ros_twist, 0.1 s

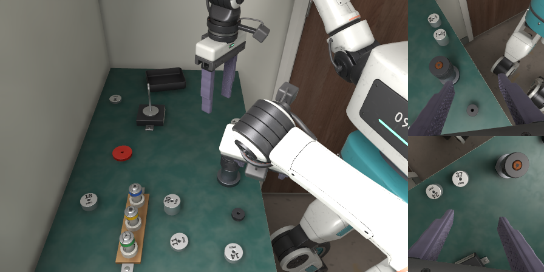R 396 -296 967, 0 -1 -100, 84 55 0, 72. L 385 -70 957, -37 -43 -83, -76 65 0, 72. Base. Camera 657 290 1428, -27 -69 -67, -94 33 4

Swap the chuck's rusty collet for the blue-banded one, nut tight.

right_twist: {linear: {x: 0.001, y: 0.218, z: -0.026}, angular: {x: 0.00, y: 0.00, z: -1.50}}
right_gripper: {position: 0.072}
left_twist: {linear: {x: 0.033, y: -0.062, z: -0.130}, angular: {x: -1.06, y: 0.54, z: 1.14}}
left_gripper: {position: 0.072}
cmd_vel: {linear: {x: 0.000, y: 0.000}, angular: {z: 0.00}}
